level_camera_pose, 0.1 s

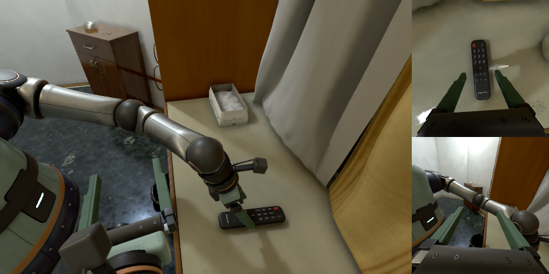R -124 253 205, -30 8 95, 95 -4 31, 80. L 90 489 283, 42 91 4, 11 0 -99, 68. Camera 541, -1 66 75, 100 2 0
R469563301470508595595496531080 L522622321542591504511500401068

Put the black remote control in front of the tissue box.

L523626321542591504511500401067
